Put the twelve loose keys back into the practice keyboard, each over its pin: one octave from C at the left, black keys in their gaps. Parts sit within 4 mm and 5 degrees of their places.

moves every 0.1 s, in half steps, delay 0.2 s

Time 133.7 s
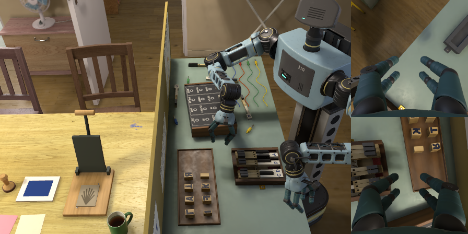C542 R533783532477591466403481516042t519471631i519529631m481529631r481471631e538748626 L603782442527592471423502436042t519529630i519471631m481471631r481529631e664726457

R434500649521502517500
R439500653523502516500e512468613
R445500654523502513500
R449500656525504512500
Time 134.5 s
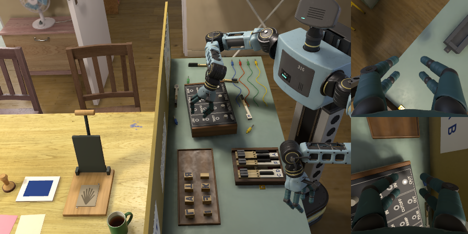C542 R515783576462592486408464513042t519471631i519529631m481529631r481471631e542740658 L603782442527592471423502436042t519529630i519471631m481471631r481529631e664726457

R480500662527502501500
R485500663527502501500
R490500662528504498500
R495500663527504496500
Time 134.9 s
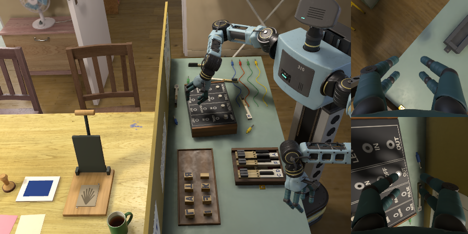C542 R511783601460592499409460508042t519471631i519529631m481529631r481471631e551733674 L603782442527592471423502436042t519529630i519471631m481471631r481529631e664726457

R502500663527504494500
R508498661526504492500
R516498661525504490500e589444546
R519498659524504489500
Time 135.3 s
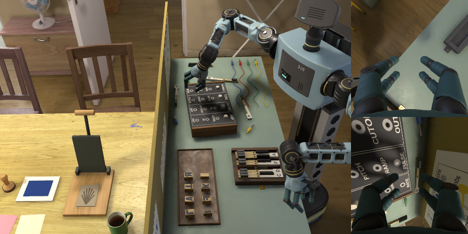C542 R510783630462592514408462504042t519471631i519529631m481529631r481471631e567721689 L603782442527592470423502436042t519529630i519471631m481471631r481529631e664726457

R526498659521506485500
R531498658520506484500
R537498657519506482500
R543498655519506482500
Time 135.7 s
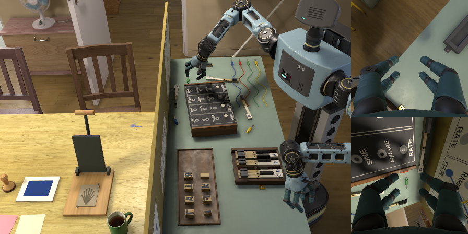C542 R513783656469592526405468501042t519471631i519529631m481529631r481471631e582713694 L603782442527592470423502436042t519529630i519471631m481471631r481529631e664727457

R549500653518506480500e571462505
R555502651516508477500e564468502
R561510650513510477500
R564520647512510475500
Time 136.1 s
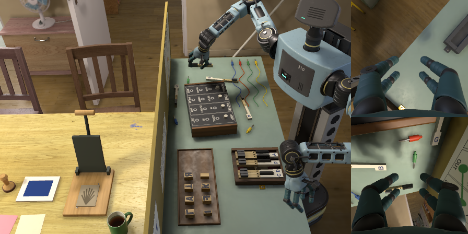C542 R519783677478591534403476501042t519471631i519529631m481529631r481471631e591707695 L603782442527592470423502436042t519529630i519471631m481471631r481529631e664727457

R568534642509510474500
R571544636508510476500
R566550617504510478500
R557552594504508481500
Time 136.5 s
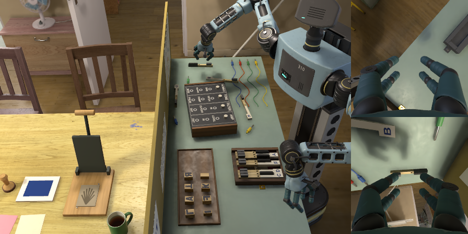C542 R529787700493591540401490506042t519471631i519529631m481529631r481471631e599702695 L603782442527592470423502436042t519529630i519471631m481471631r481529631e664726457

R540546562
R524536535502502492500
R513522515
hold
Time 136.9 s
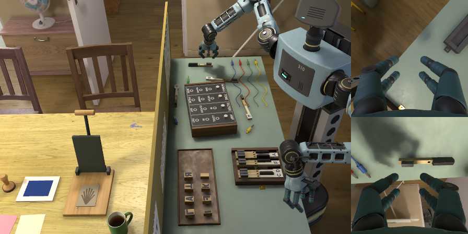C542 R538795715504591541400500509042t519471631i519529631m481529631r481471631e599702695 L602782442527592470423502436042t519529630i519471631m481471631r481529631e664726457

R504504502
hold
hold
hold
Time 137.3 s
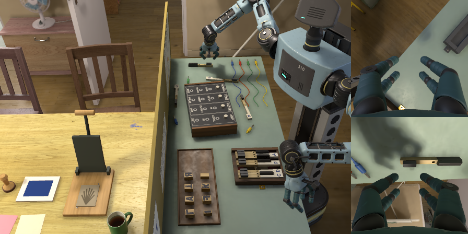C542 R539797716504591542400500510042t519471631i519529631m481529631r481471631e598702695 L602782442527592470423502436042t519529630i519471631m481471631r481529631e664726457

hold
hold
R502500496
hold
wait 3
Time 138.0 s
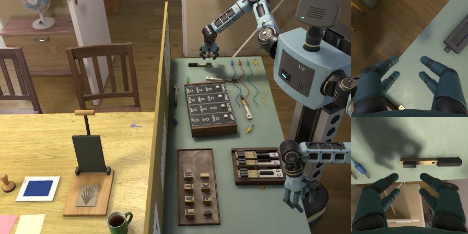C542 R539797716504591542400500510042t519471631i519529631m481529631r481471631e598702695 L602782442527592470423502436042t519529630i519471631m481471631r481529631e664726457

R503508501e499510503
R501520502
R501532502
R501538502
R501536502
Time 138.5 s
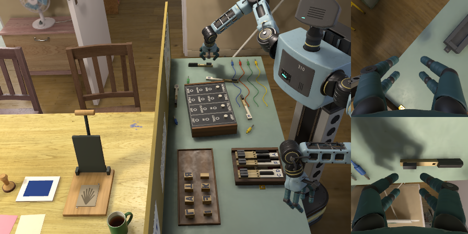C542 R539799716504591542400500510042t519471631i519529631m481529631r481471631e598703695 L602782442527592470423502436042t519529630i519471631m481471631r481529631e664726457

R503530501t500506500i500495500m500495500r500506500
R503520501t500512500i500488500m500489500r500512500
Rt500512500m500489500r500512500
R502504499t500502500i500497500m500497500r500503500
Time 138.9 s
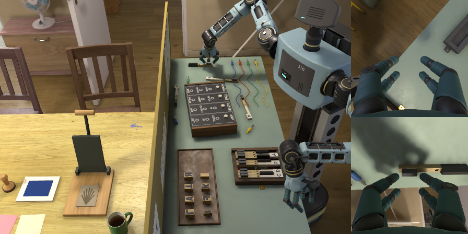C542 R538805716504591542400501510032t519476631i519524631m481525631r481476631e595706696 L602782442527592470423502436042t519529630i519471631m481471631r481529631e664726457

Rt500504498i500492497m500495498r500505498
Rt500507497i500486495m500491496r500509496
Rt500509497i500485495m500489496r500511496
Rt500511497i500484495m500490497r500510497
